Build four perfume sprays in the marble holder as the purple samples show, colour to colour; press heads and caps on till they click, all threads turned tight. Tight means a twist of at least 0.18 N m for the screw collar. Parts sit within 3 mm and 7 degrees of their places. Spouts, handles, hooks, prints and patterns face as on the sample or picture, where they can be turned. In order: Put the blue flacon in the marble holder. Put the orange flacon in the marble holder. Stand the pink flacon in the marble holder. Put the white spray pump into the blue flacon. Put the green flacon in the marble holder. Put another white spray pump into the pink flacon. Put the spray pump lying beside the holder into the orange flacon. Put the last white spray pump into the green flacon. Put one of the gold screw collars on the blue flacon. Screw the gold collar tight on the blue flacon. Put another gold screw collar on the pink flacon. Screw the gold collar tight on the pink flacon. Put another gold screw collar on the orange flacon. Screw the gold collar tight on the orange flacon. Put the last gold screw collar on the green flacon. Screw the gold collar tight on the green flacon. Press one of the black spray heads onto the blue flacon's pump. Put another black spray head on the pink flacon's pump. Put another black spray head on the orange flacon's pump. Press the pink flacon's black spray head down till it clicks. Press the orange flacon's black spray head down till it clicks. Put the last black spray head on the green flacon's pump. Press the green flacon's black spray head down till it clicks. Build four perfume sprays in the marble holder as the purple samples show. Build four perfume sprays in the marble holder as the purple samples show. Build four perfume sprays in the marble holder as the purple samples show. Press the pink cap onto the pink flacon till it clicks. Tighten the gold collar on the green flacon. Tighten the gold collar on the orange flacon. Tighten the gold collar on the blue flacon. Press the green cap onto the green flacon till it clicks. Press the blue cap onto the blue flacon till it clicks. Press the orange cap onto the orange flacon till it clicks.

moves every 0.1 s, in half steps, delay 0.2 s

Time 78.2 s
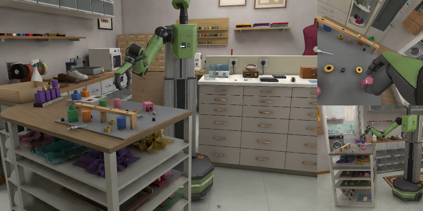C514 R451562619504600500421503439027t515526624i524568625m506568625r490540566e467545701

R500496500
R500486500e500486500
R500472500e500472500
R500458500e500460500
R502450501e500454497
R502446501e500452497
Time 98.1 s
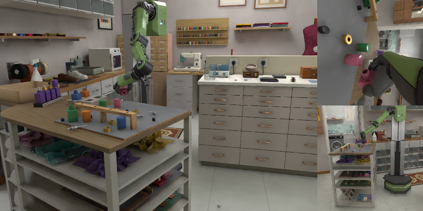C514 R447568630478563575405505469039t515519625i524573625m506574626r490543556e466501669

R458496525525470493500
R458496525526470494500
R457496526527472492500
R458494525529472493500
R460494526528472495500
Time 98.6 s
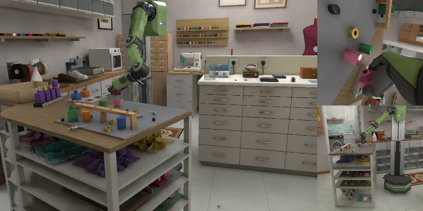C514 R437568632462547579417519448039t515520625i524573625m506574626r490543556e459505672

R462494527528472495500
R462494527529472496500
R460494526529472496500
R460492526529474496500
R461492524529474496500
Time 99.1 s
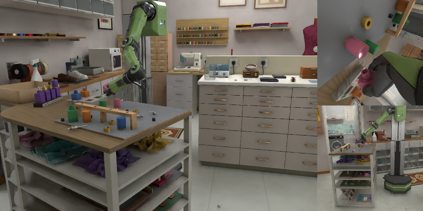C514 R428568634444529577432538437039t515520625i524573625m506574626r490543556e452508676

R462490522531474497500
R462488522531474497500
R463486521531474497500
R463486521530474499500
R462484520532474500500
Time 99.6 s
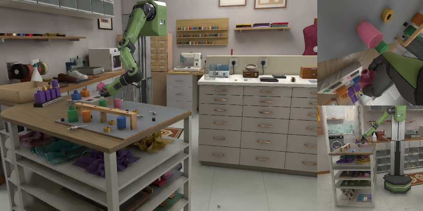C514 R420568636427510567449557436039t515520625i524573625m506574626r490543556e445509680

R462484520532476500500
R463484518532476500500
R464484516532476500500
R465482515533476501500
R467482516533476501500
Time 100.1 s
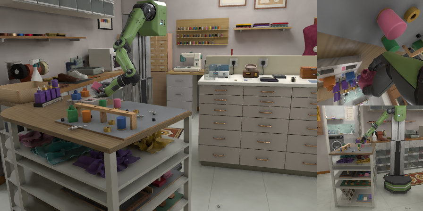C514 R412566637414493550462574445039t515520625i524573625m506574626r490543556e438510683

R468482514532476503500
R468482514532478503500
R469482513532478503500
R472484512532478503500
R472484512534478504500
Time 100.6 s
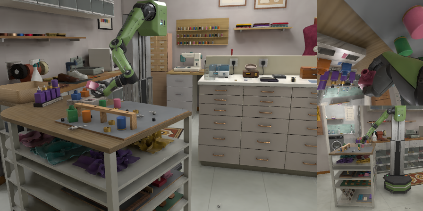C514 R405563637406480526470587461039t515520625i524574625m506574626r490543556e432509687

R472484512534478504500
R473484511534478504500
R476484510531480505500
R481486509520486502500
hold
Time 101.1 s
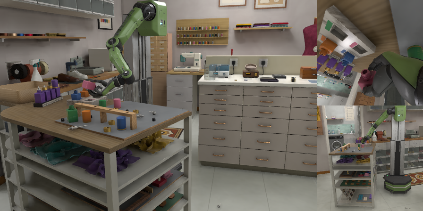C514 R400562637404472500472595483039t515520625i524574625m506574626r490543556e425508690

hold
hold
hold
R487488508513492502500
R481486509527484504500t502517496
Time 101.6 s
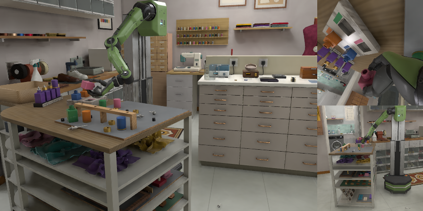C514 R399562637405471491472595490039t515520625i524574625m506574626r490543556e423507691

R478484511534480507500
R479486510534478507500
R480486508534478507500
R483488507534480507500
R483488507533480508500
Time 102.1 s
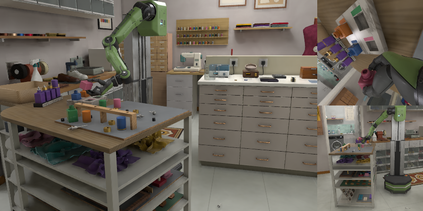C514 R396561637409471470467594509039t515520624i524574625m506574626r490543556e419505693

R484490509533480508500
R484490509533480508500
R486492510533480508500
R486492510533480508500
R489494509533480508500
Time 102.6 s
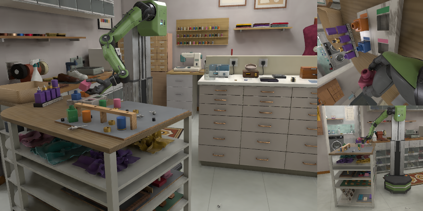C514 R394560637418477447457585529039t515520624i524574625m506574626r490543556e414502696

R489494509535480510500t503516497i498490498m500492497
R489494509535480510500
R490496510535480510500
R492496511533480508500
R494498513532480510500
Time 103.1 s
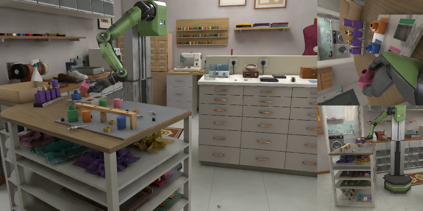C514 R393561638431490428444570544039t516520624i523574625m506574625r490543556e409498698

R494498513534480511500
R494500513534480511500
R494502515534480511500
R496502517534480511500
R496502517534480511500t500516496m500493498
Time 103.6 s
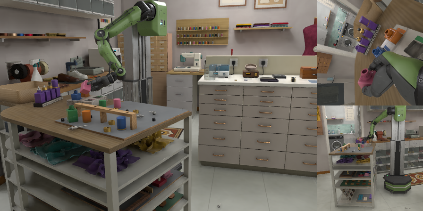C514 R393562640445508417430550551039t516520624i523574625m506574625r490543556e405494700

R496504517532480510500
R496506519532480510500
R498506520534480511500
R497506522534480511500
R497508522531482512500
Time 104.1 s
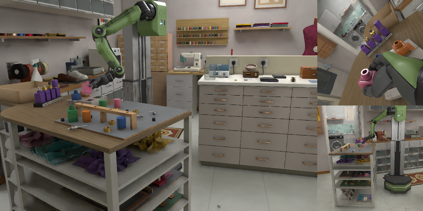C514 R393564645459530414417527549039t515519624i523573625m506574625r490543556e401489701

R497510522530482509500
R498514523529484508500
R498516520526486508500
R499518519523490506500
R497518518519492504500
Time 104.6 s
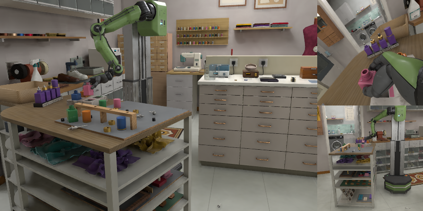C514 R393567650469550419408507540039t515519624i523573625m506574625r490543556e398485703

R499518516516492501500
R499514512512494501500
R499510509
Rt502517497i500491498
R498504503500500500500
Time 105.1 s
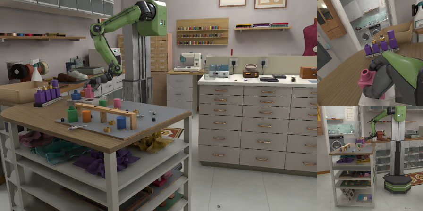C514 R393571653472560425406499534039t515519624i523573625m506574625r490543556e397485704

R499504502
hold
hold
R497506500
R496510499
R495512497501500498500
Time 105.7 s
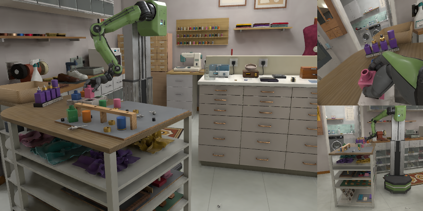C514 R393571653472560425406499534039t515519624i524573625m506574625r490543556e397485705

R493512495
R495512497
R496514499503500500500
R498514503t503517497m499493499
R498514503501500498500
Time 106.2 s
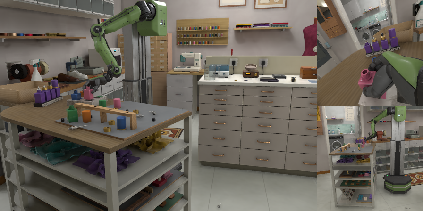C514 R392573651473561426406499534039t515519624i524573625m506574625r490543556e397486705

R499514502501500498500
R499514502501500498500
R499514502501500498500
R499514502502498497500
R499514502
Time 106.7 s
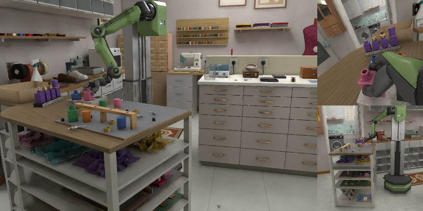C514 R392576651473563427406499534039t516519624i524573625m506573625r490543556e398488706

R497514500501500498500
R499514502501500498500
R499514502503500500500
R497514500
R497514500501500498500
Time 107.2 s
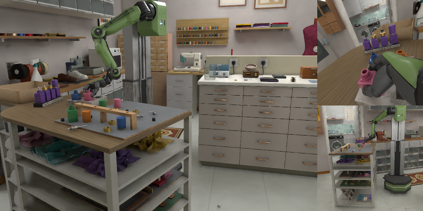C514 R392578651475565428406500534039t516519624i524573625m506573625r490543556e398490707

R499512502
hold
hold
hold
Rt500509499i499496499m500497499
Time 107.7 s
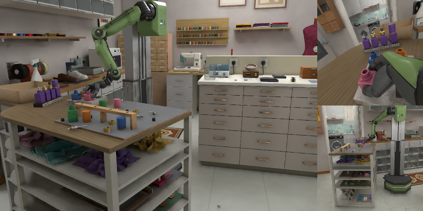C514 R392580651475566429406500534039t516519624i524573625m506573625r490543556e399491707

Rt499500500i500500501m500499500
Rt500499500i500502500m500502500
R497506500t500498500i500503500m500503500
R497506500t500497500i500504500m500504500
R499504502500500500500t500494500i500506500m500507500r500499502
R498504503r500499505
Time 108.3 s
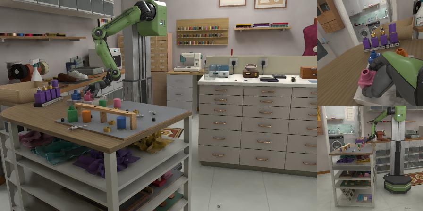C514 R392580651475566429406501534044t515517624i524575625m506576625r490543556e399491707

Rt500497500i500503500r500499506
R498504503r500499506
Rr500499505
hold
Rr500500502
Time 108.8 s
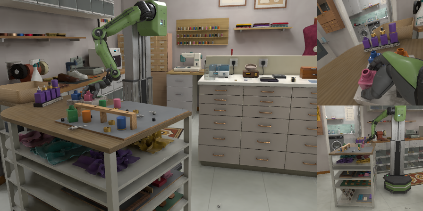C514 R392580651475566429406501534056t515511624i524581625m506582625r490541562e399492707

Rr500500501
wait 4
R497506505
R495506504
hold
hold
R498502503
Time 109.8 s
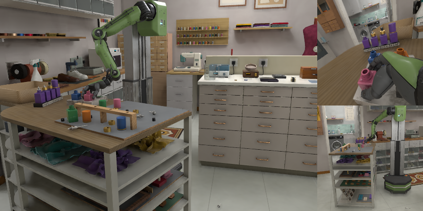C514 R391581651475566429406501534056t515511624i524581625m506582625r490540566e399492707

R498488503499498502500
R498472503498494506500
R499452502498492510500
R498440503497490515500
R499436502495490518500
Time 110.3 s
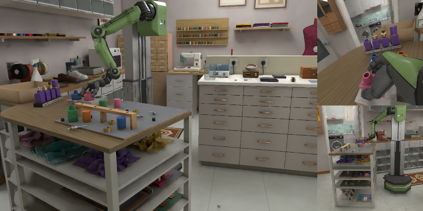C514 R391577651475565428405498531056t515511624i524581625m506582625r490540566e398489706

R500440503495494518500
R500450503495498518500
R500462503496500517500
R499478502498500510500
hold
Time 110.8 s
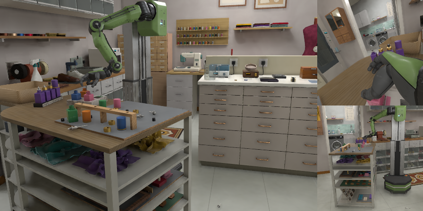C514 R391561651470558424405484526056t515511624i524581625m506582625r490540566e396479700

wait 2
Ri500502500m500499500
Rt500495501i498508501m500488495
Rt500486501i495516501m499470480
Rt500481499i493519499m500466462
Rt500483497i494514497m501477461
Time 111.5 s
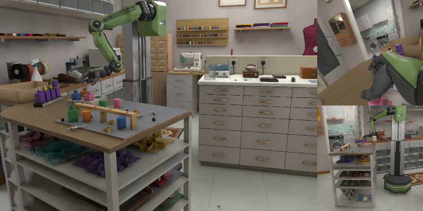C514 R391559651468556424405482526058t515508625i523588626m506573622r490540566e396478699

Ri496507498
hold
Rm500500494
hold
hold
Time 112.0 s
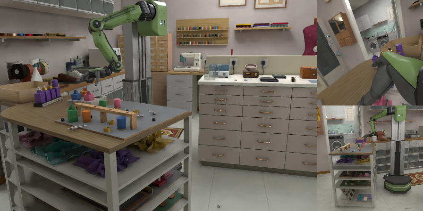C514 R391559651468556424405482526071t515488623i515605624m506543578r490540566e396478699

B504500503
B515500512
B530501525
B545501536
R513502495 B556502543
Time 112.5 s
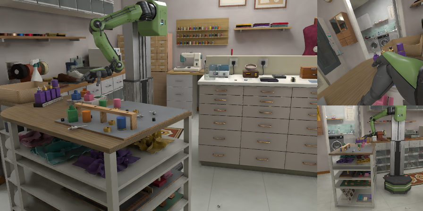C514 R396559648470556423405482524072t515488623i515606624m506544575r490540566e399478697

B562503548
B563503551
B560503546
B554502541
B543501534
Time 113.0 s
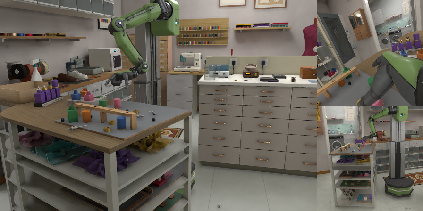C514 R444560620483557420402482508072t515488623i515606624m506544575r490540566e438478672

B529501523
R500500517 B514500512
R481508509 B503500509
B498500518
B498500535
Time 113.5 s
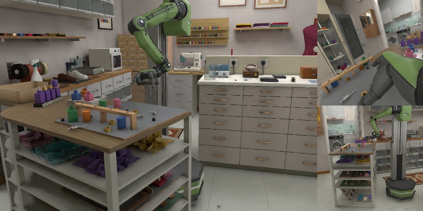C514 R477557614489556418402481500072t515488623i515606624m506544575r490540566e467478659

B500500551
R514502490 B501500562
B500500571
R504490522497500500500 B500500576
B500500579
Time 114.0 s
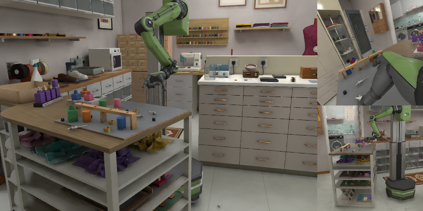C514 R497560604502557418403482485072t515488623i515606624m506544575r490540566e480479653

B500500579
B500500575
B500500568
B500500558
B500500546
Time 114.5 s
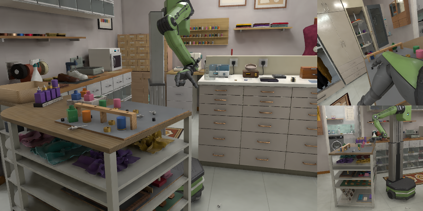C514 R540558606524556421410482459072t515488623i515606624m506544575r490540566e510478646

B500500532
R494506508 B500500517
hold
R494508505
hold
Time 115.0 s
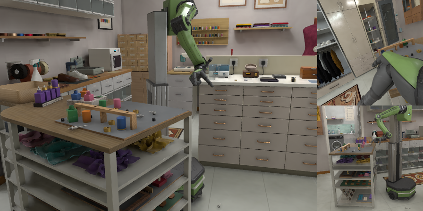C514 R559558609534556425416482449072t515488623i515606624m506544575r490540566e527478646

R497506505
hold
hold
hold
hold
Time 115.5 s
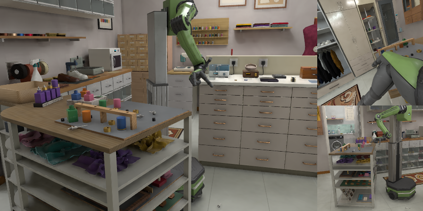C514 R558558609534556425416482449072t515488623i515606624m506544575r490540566e527478646

R495506507
hold
hold
hold
hold
hold
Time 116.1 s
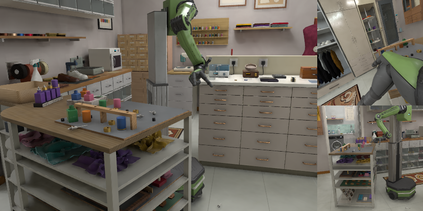C514 R558558609534556425416482449072t515488623i515606624m506544575r490540566e527477646

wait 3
R500512507500502493500t500511502i500490502
R500518507501506484500t500518502i500483502
R503524507502508472500t500516501i500485501
R503526507503510468500t500512500i500489500
R503528507502512465500t500513500i500489500
R501528508504514463500t500514500i500489500
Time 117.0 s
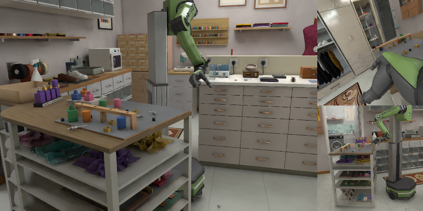C514 R559560609537553424413491451048t515504625i515590626m506544575r490540566e527478646

R503530509505514462500t500512500i500489500
R503530509505514462500t500509500i500488500
R503530509504516463500t500499500i500497500
R503530509504516463500t501506498i501491498m500500498r500500499
R503530509504516463500t500501500i500498500m500500499r500500501
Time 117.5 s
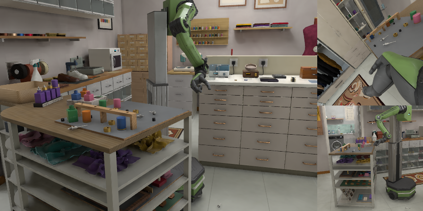C514 R560565609544543421410522462022t515522625i515573626m506543574r490540566e526481648

R503530509504516463500t500506499i500493499r500500499
R504530512505516465500t499500501i499501501m500500501r500500501
R505530513505516465500t500503499i500496499r500500499
R505530513506516463500t500500501i500502500r500500501
R506530512506518463500
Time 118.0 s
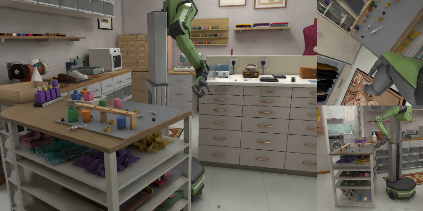C514 R562570609543532416417551477014t515526624i516566625m506543573r490540566e525484649

R505530513505518465500
R507530515507518466500
R509530516507518466500
R509530516507518466500
R510530517508518464500
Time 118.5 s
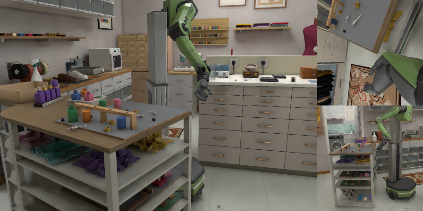C514 R565575610538524411435576492015t515526625i516567625m506543574r490540566e525486650

R511530515508518464500
R513530516508518467500
R513530519508520467500
R516528523510520465500
R516528523511518466500
